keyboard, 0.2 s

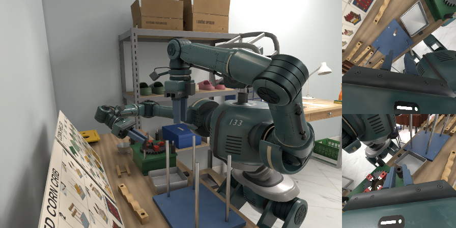R -122 300 863, 84 46 -28, -32 0 -95, 19. L 26 166 672, 0 100 0, 52 1 86, 30. Base. Camera 455, 0 22 98, 100 2 0

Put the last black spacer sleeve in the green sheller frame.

R> f3 x19
